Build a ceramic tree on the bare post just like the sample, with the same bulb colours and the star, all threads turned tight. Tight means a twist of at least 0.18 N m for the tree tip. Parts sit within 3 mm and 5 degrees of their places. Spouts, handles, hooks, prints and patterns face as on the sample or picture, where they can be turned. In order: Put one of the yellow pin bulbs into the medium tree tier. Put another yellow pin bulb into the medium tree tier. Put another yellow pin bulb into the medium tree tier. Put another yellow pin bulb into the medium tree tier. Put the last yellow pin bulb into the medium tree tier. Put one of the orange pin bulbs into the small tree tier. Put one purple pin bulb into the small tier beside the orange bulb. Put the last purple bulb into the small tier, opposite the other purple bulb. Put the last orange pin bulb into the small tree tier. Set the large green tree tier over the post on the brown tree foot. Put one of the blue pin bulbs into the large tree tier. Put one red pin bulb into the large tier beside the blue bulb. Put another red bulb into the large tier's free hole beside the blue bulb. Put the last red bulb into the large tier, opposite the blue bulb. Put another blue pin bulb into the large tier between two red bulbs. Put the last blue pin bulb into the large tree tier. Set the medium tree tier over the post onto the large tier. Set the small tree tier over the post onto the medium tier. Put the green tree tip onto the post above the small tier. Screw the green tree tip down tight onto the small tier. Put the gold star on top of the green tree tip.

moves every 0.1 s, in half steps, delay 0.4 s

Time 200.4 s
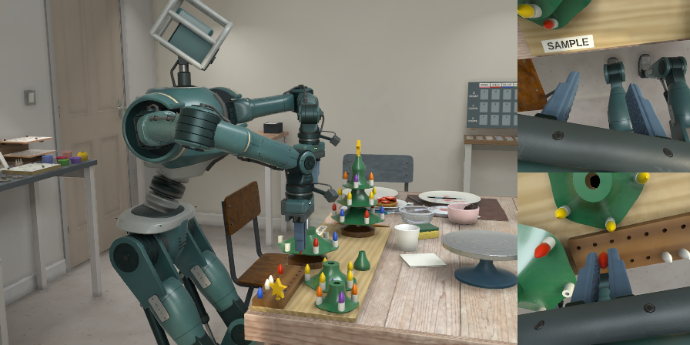C509 R525603599502600500468501405012e467525556 L538585695500600500436500423055e539523769

R569486570e570496563
R557486575501498499500e560494562
R533488580501496499500e548494557
R510490582
R492498581499498499500
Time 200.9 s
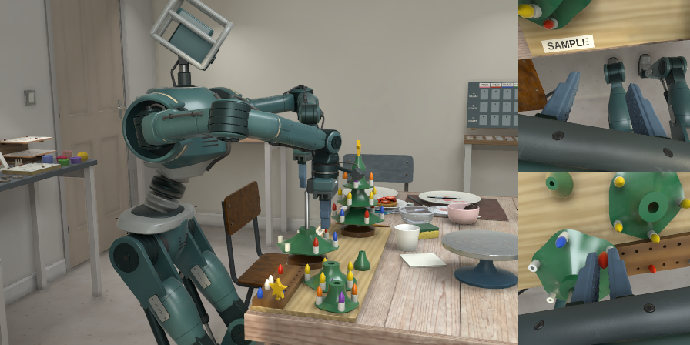C509 R543594614501600500471500404012e483521567 L538585695500600500436500423055e539523769

R480510579499498499500
R481530561501496499500
R486544536
R492542517
R497530506
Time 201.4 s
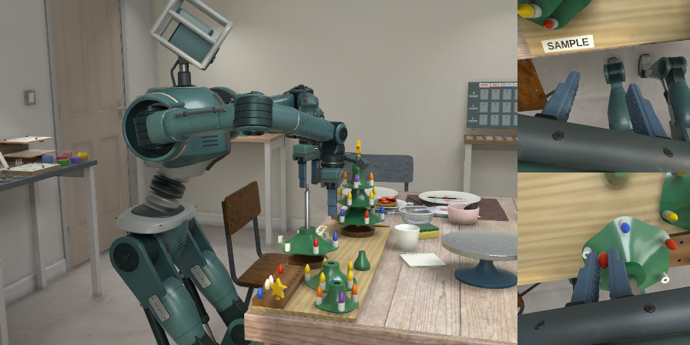C509 R548592636501600500473500404012e496520582 L538585695500600500436500423055e539522769

R500516500
hold
hold
hold
R500504500
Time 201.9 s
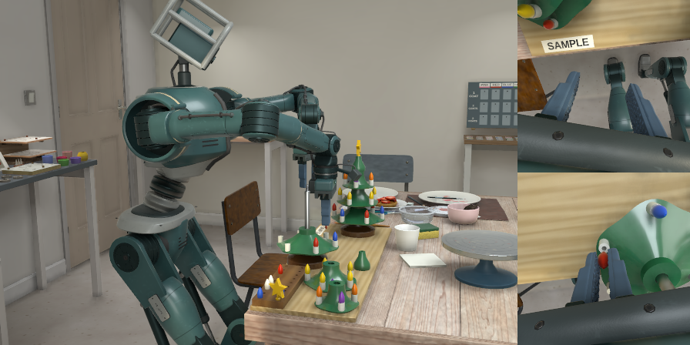C509 R546601643502600501475501403012e500524587 L538585695500600500436500423055e539522769

R501508499
R500510500
R500510500
R500512500
R500512500
R500510500
R500510500
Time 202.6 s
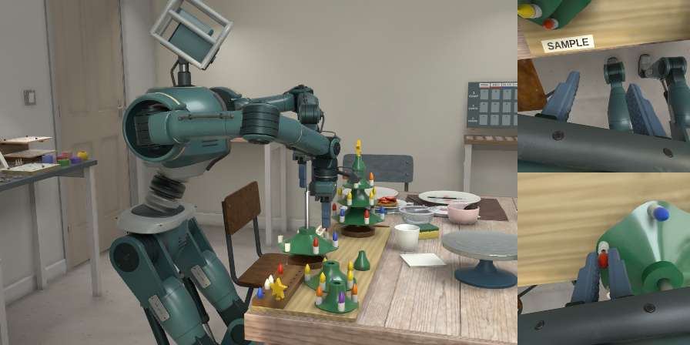C509 R546603643502600501475501403012e500526587 L538585695500600500436500423055e539522769

R500508500
hold
hold
R500500500500500500510
R500500500500500500504
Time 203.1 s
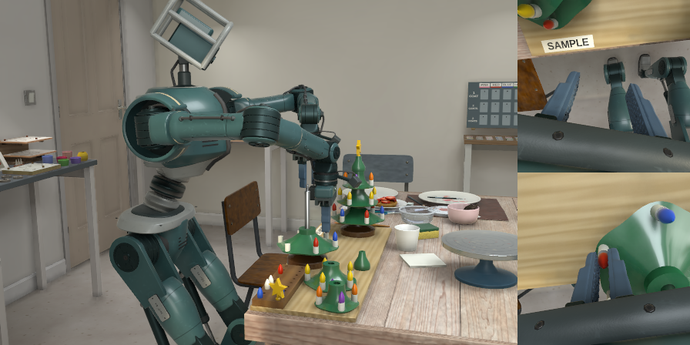C509 R546606643502600501475501403012e500527587 L538585695500600500436500423055e539522769

hold
R500488500
R500470500
R500450497
R500432494
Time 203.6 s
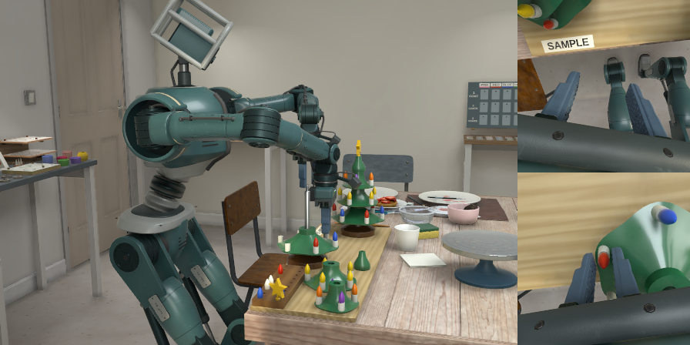C509 R546606643502600501475501403018e500528587 L538585695500600500436500423055e539522769

R498428485499502501500e487456488
R494430471
R487448451500502500500
R484474434
R470492422501502501500
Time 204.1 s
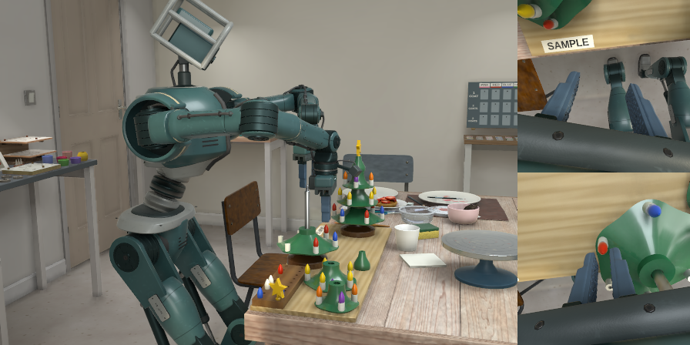C509 R546596642502600501475501403016e499522586 L538585695500600500436500423055e539522769

R453502418500504503500
R440504420
R431506425500502500500e424498438 L500500500
R428510433500504500500e423500445
R432514444e428506454
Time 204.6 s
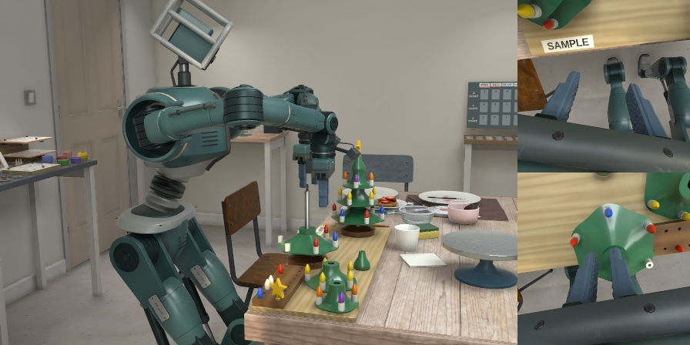C509 R541584628502600501473501404016e489516574 L538585695500600500436500423055e539522769

R442524454499502501500
R451538462499502501500
R460554470
R469570475500502500500
R478578483500504500500
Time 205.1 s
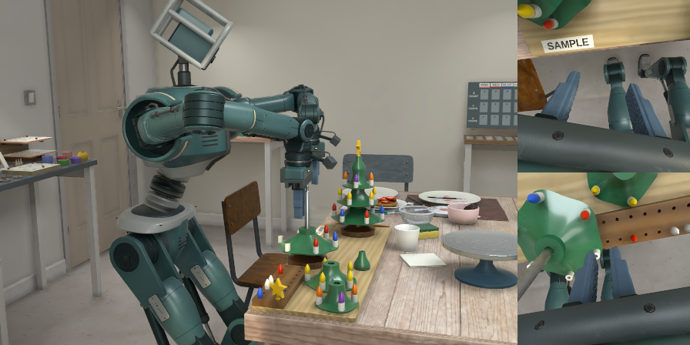C509 R523587609502600501470501405016e468517558 L538585695500600500436500423055e539523769

R488576489
R496560496e513520504
R499538499
R500520500
R500508500
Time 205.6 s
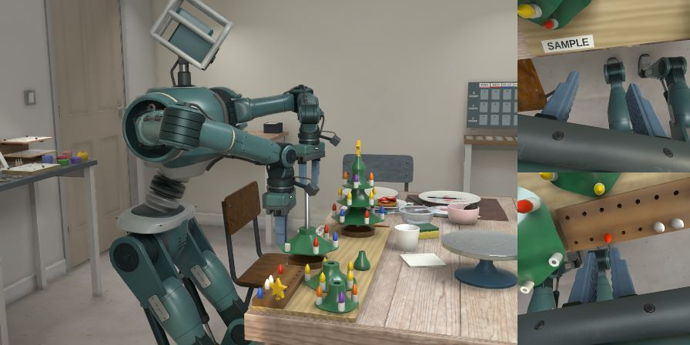C509 R512603601501600500468501405016e459525553 L538585695500600500436500423055e539523769

hold
hold
hold
R500502500
R500512500
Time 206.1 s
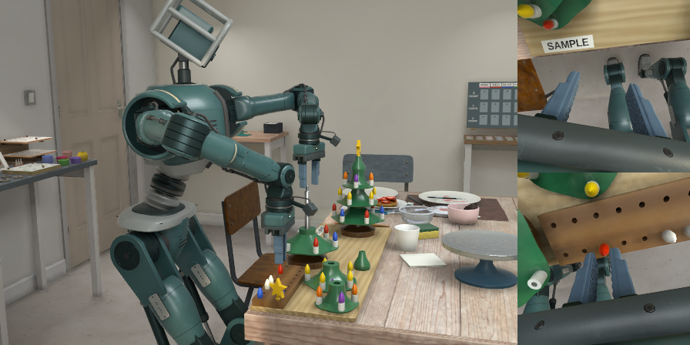C509 R512613600501600500467501405016e461528553 L538585695500600500436500423055e539522769

R500524500
R499528501
R499526501
R500518500
R501510499
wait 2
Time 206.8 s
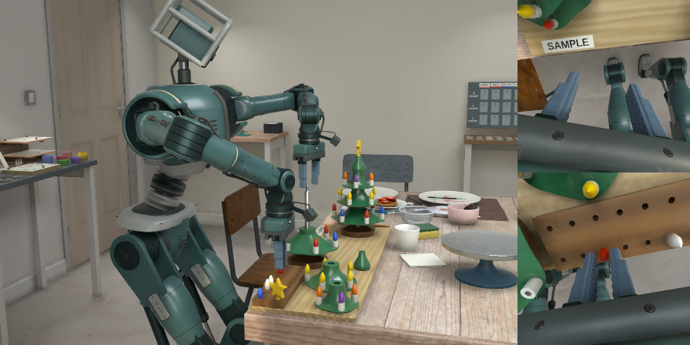C509 R512617600501600500467501405016e462530553 L538585695500600500436500423055e539522769

R499500501500500500494
hold
R500500500500500500494
R500500500500500500496
hold
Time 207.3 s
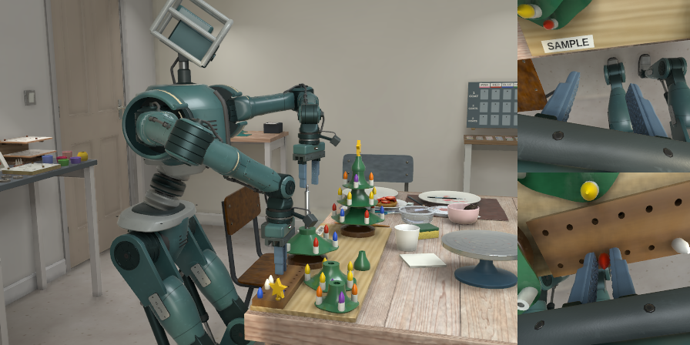C509 R512620600501600500467501405016e462531554 L538585695500600500436500423055e539522769

R500500500500500500496
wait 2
R499482499
R499464501
R501454511
R503452527
R503454551
R504458573
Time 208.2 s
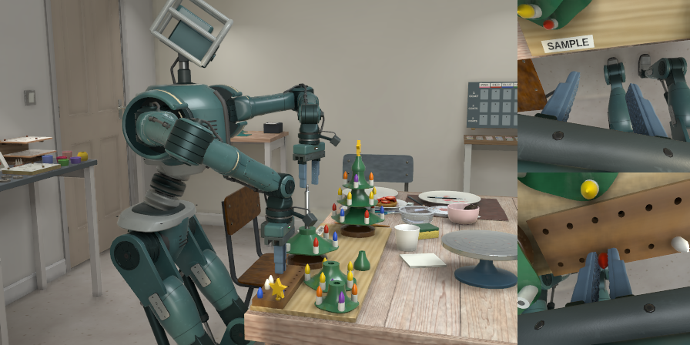C509 R512618600501600500467501405012e462531554 L538585695500600500436500423055e539522769

R505464585
R505472588
R503476586
R503480581
R502488566e548492540
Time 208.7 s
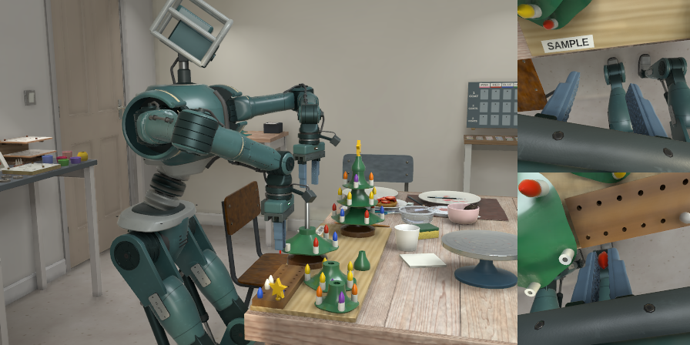C509 R512606611501600500467501405012e467526556 L538585695500600500436500423055e539522769

R503498551e536494532
R502506528
R501510511
R500510503
hold
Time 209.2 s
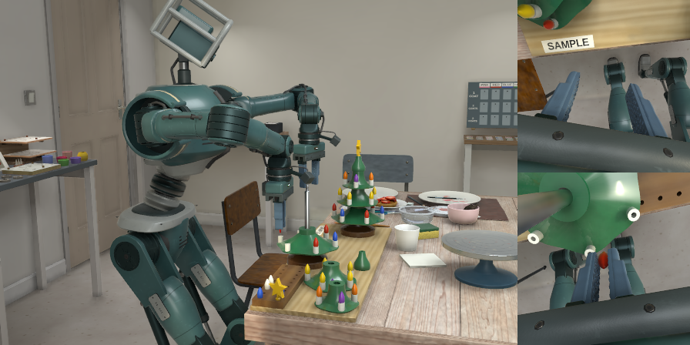C509 R513600633501600500467501405012e483524567 L538585695500600500436500423055e539522769

hold
hold
R501502499
R501506499
R499510499
R500510500
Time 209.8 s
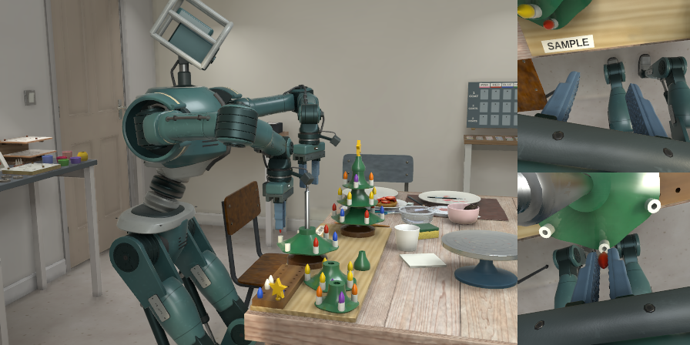C509 R514601637501600501467501405012e487525570 L538585695500600500436500423055e539523769

R500510500
R500512500
R500512500
R500512500
R500510500
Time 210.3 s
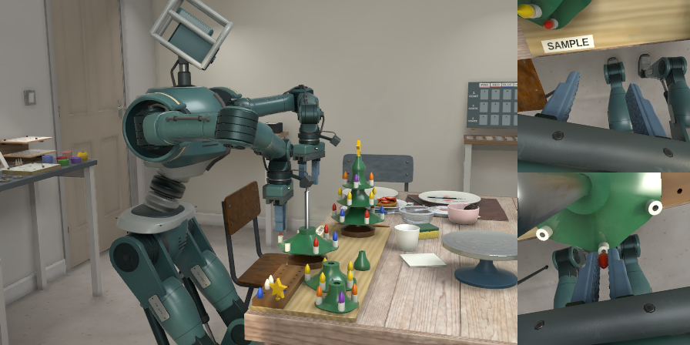C509 R514603637501600500467501406012e487526570 L538585695500600500436500423055e539523769

R500506500
hold
hold
R500500500500500500510
R500500500500500500504
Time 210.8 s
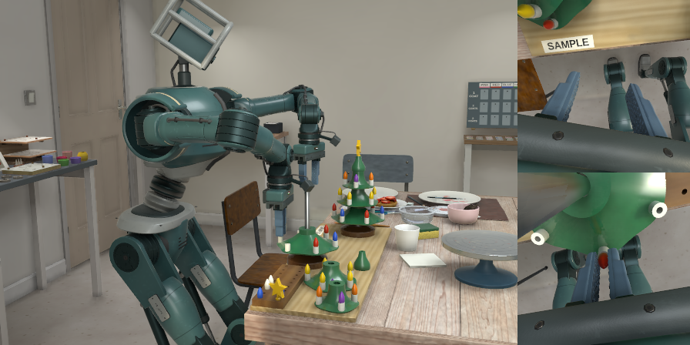C509 R514606637501600501467501406012e487528570 L538585695500600500436500423055e539523769

hold
R500484500
R499466499
R496464486
R494472468
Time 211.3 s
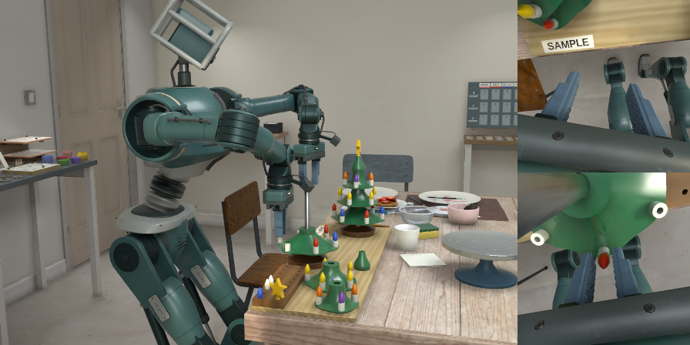C509 R514606637501600501467501406017e487528570 L538585695500600500436500423055e539523769

R490486440
R484500419
R482508406e419498446
R480510402
R480510402
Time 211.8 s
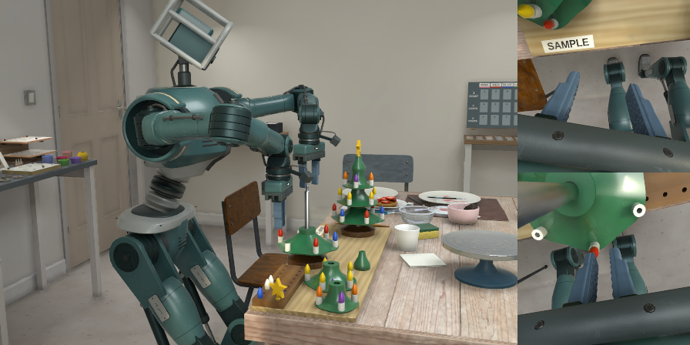C509 R513599632502600501467501405016e483524567 L538585695500600500436500423055e539523769

R480510402
R480510402
R480510402
R480510402
R482510403e430504491
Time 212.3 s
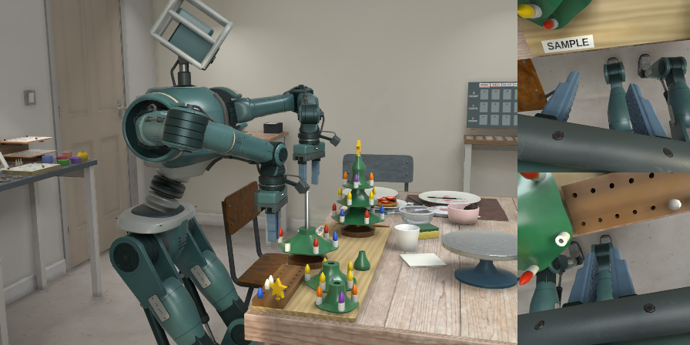C509 R507601606502600501467501405016e460525553 L538585695500600500436500423055e539523769

R481514405
R482516406
R484526419
R488532438
R492532464
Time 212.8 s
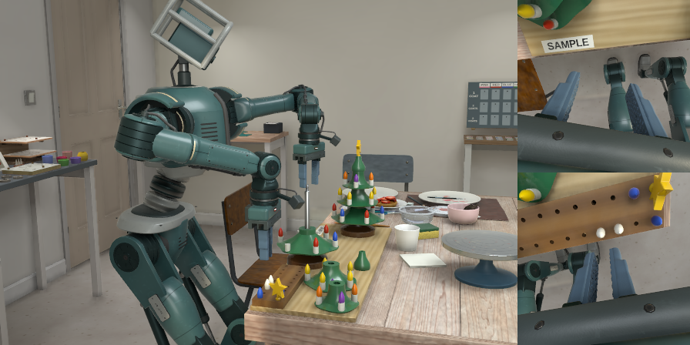C509 R502604578502600500467501406016e437528548 L538585695500600500436500423055e539522769

R498526485
R500514497
hold
R501500501
hold
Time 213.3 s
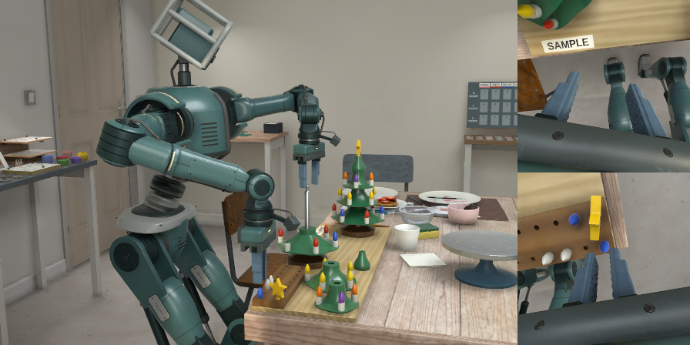C509 R498611562501600500467501406016e428530548 L538585695500600500436500423055e539522769

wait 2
R500512500
R500524500
R500528500
R499526501
R499518501
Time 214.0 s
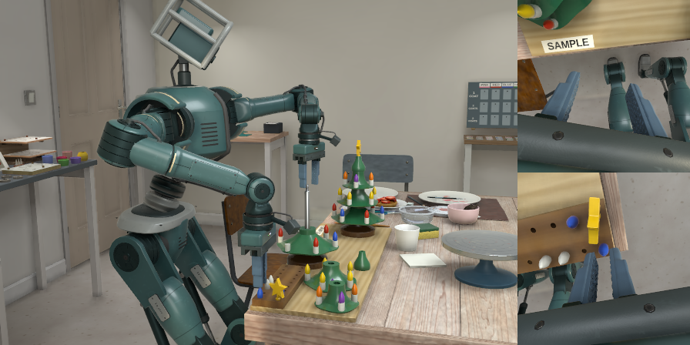C509 R498613562501600500467500406016e429531548 L538585695500600500436500423055e539522769

R500512500
hold
hold
R500498500500502500494
hold
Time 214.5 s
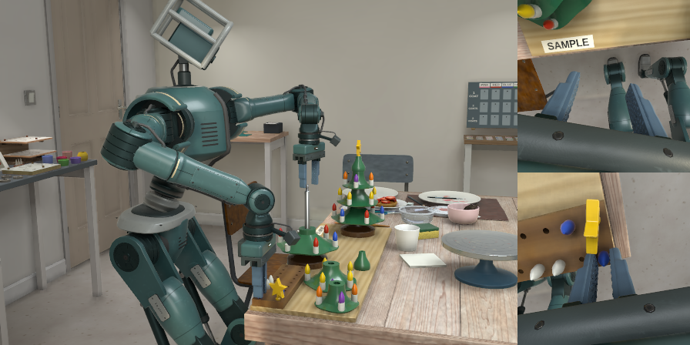C509 R498619562501600500467500405016e431532548 L538585695500600500436500423055e539522769

R500500500500500500500
R500500500500500500496
hold
R500500500500500500496
hold
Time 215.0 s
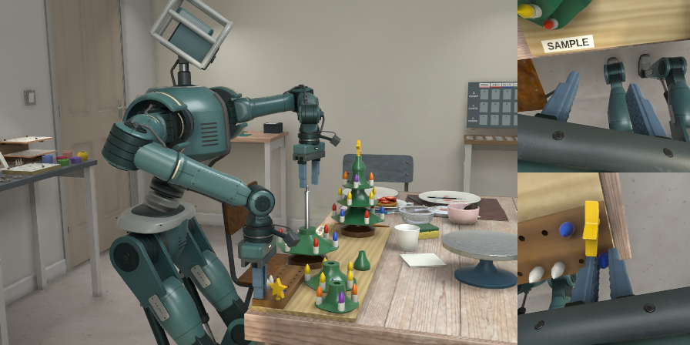C509 R498619562501600500466500406012e431532548 L538585695500600500436500423055e539522769

hold
R500484500
R500464503
R505452515500498500500
R513450536e509484502
R521456564500498500500e531482501
R529464588500496500500e554482503
R532472599500496500500
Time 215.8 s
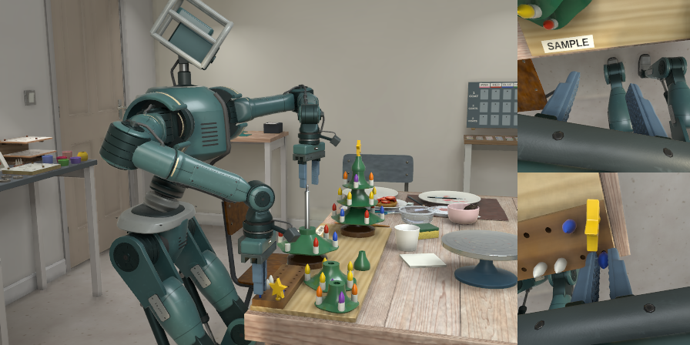C509 R498616562502600500467500406012e430531548 L538585695500600500436500423055e539522769

R534478600501496501500
R533482602501496501500
R533484602500496500500
R534482600501496499500
R532482596501496499500e587484535
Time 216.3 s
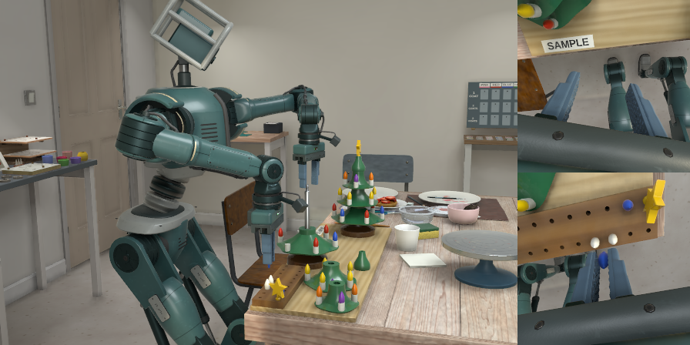C509 R505605581502600499469500405012e440527548 L538585695500600500436500423055e539523769

R526488585500496500500e580486539
R522498568e564494536
R514508542503498500500
R507514519
R502512504
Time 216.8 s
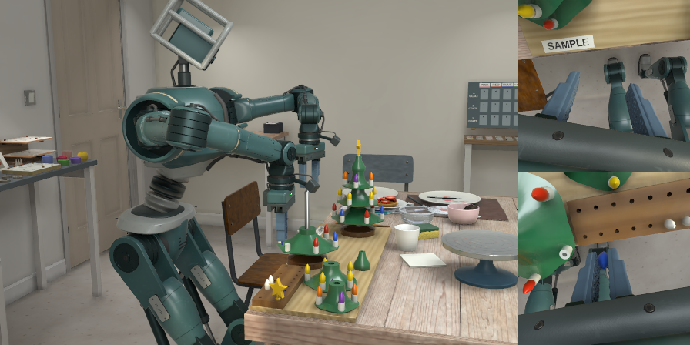C509 R514599608501600500473500404012e465524555 L538585695500600500436500423055e539522769

hold
hold
R500500500
hold
R500504500
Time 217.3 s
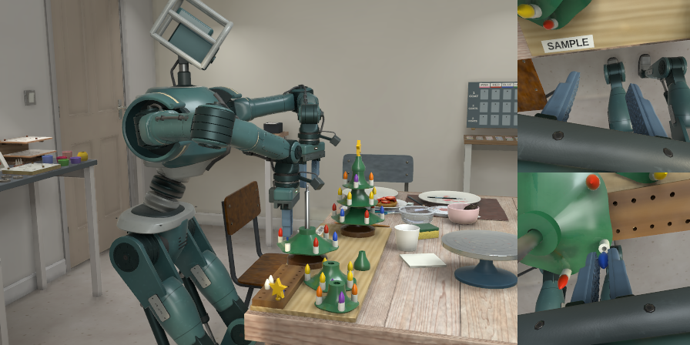C509 R517601619501600501475501403012e474524560 L538585695500600500436500423055e539522769

R500508500
R500510500
R500512500
R500512500
R500512500
R500510500
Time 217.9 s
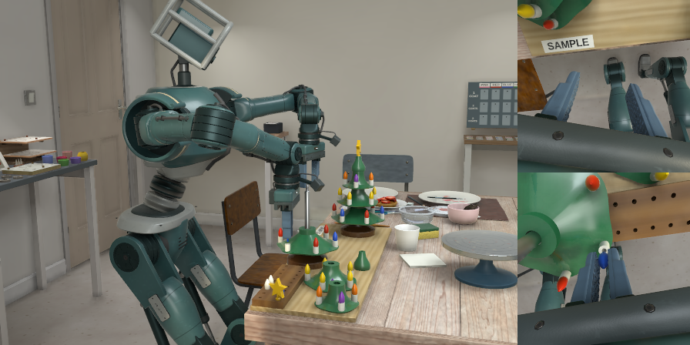C509 R518602619501600501475501403012e474525560 L538585695500600500436500423055e539522769

R500510500
R500508500
hold
hold
R500500500500500500510
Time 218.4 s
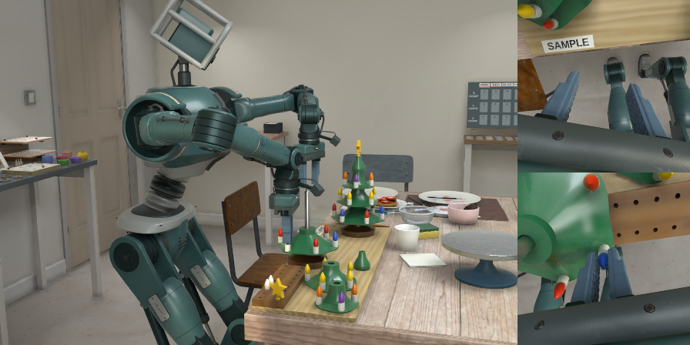C509 R517605619501600501475501403012e475526561 L538585695500600500436500423055e539522769

R500500500500500500504
hold
R500488500
R500470500
R498464490500506500500
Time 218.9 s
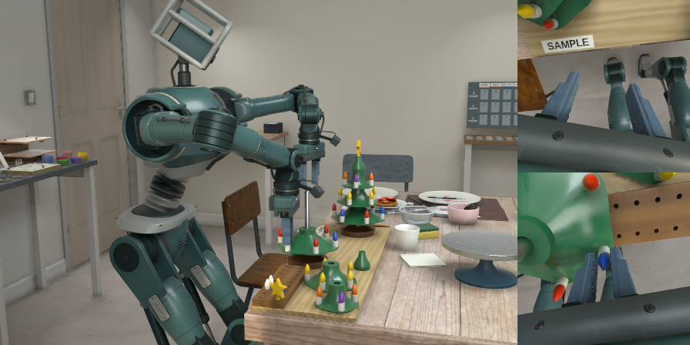C509 R517606619501600501475501403021e475527561 L538585695500600500436500423055e539522769

R496470475500516500500
R495482463500524500500
R496494456499530501500
R496502453499534501500
R495506452500536500500
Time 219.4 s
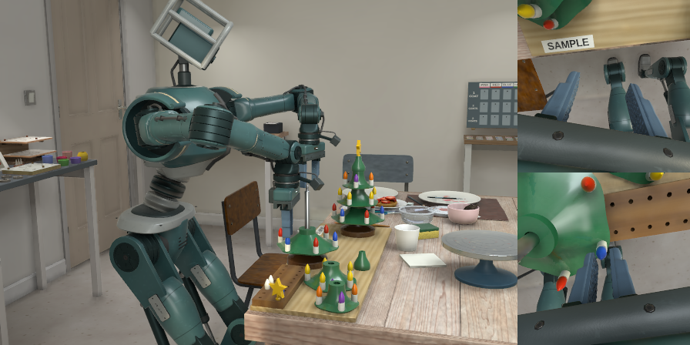C509 R517600617501600501471501404016e473524560 L538585695500600500436500423055e539522769

R493508454500536500500e465500485
R493508454500536500500e467496486
R495506455500534500500e467502486
R495506455500534500500
R495508455500536500500
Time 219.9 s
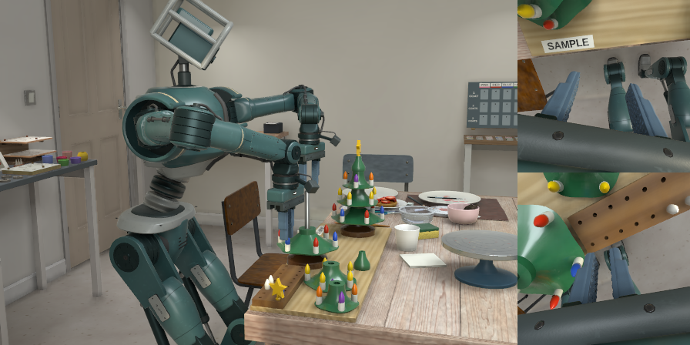C509 R516600605501600501444501417016e464524555 L538585695500600500436500423055e539522769

R496506453500536500500
R496506453499534501500
R495506452499534501500
R493508454500536500500
R495508455500536500500
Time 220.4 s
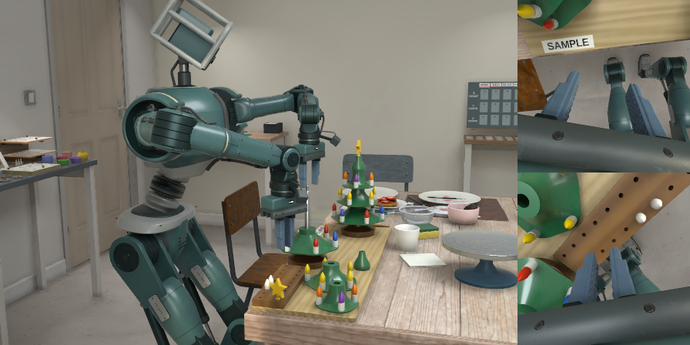C509 R514602592501600501419502441016e455525551 L538585695500600500436500423055e539523769

R495508455500534500500
R495508455500534500500
R495510455500536500500
R496514456499536499500
R496520459499534499500
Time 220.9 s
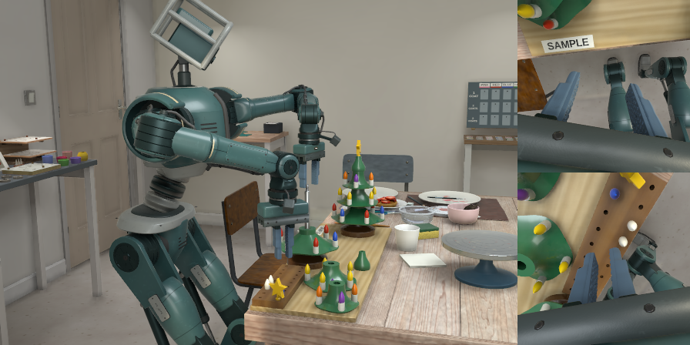C509 R512604579501600500404501471016e447527549 L538585695500600500436500423055e539523769

R495526463500534500500e493504499
R496528475500528500500e500504500
R498526487500516500500e504504501
R498518496499508501500
hold
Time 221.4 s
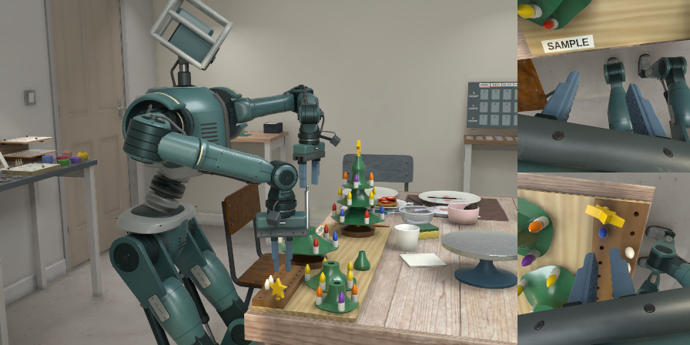C509 R511608567501600500400501505016e442529548 L538585695500600500436500423055e539523769

R500502500
hold
hold
R501506501
R501518501
